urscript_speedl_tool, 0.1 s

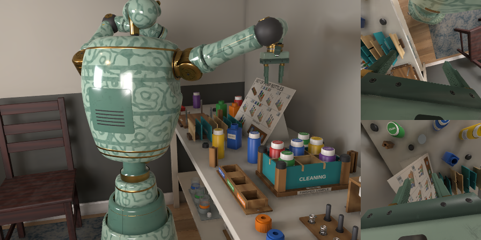R 391 212 1338, 0 100 0, -100 0 -8, 50. L -103 206 1492, 0 100 0, -94 0 35, 110. Base. Camera 1325, -1 27 96, 100 4 0

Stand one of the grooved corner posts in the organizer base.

speedl(in_tool([0.216, -0.183, 0.058, 0.00, 0.05, -1.55]), a=5) # right
rq_move(139) # right
speedl(in_tool([0.000, 0.000, 0.000, 0.00, 0.00, 0.00]), a=5) # left
rq_move(0) # left
set_base([0.000, 0.000, 0.00])
